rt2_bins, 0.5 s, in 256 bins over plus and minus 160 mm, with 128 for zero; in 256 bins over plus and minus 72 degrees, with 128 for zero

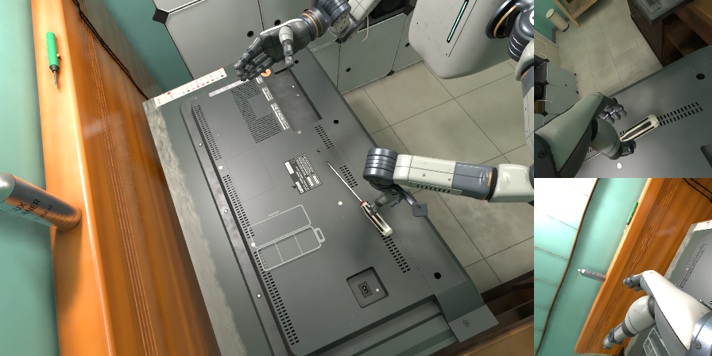R 514 -19 421, 62 78 12, 78 -58 -25, 96, tips 15 -12 123, 21 106 124, 4 106 125, -13 107 122, -28 104 102. L 357 282 130, 33 12 -94, 93 15 34, 47, tips 15 -16 124, 21 -77 125, 4 -78 125, -12 -77 122, -28 -80 109. Camera 620 459 917, -3 -43 -90, -92 37 -15

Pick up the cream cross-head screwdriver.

0 128 128 128 128 128 128 0 128 128 128 128 128 128 128 128 128 128 128 128 128 128 128 131 128 109 128 128 127 140 128 127 128 128 129 128 128 128 128 128 128 128 128 128 128
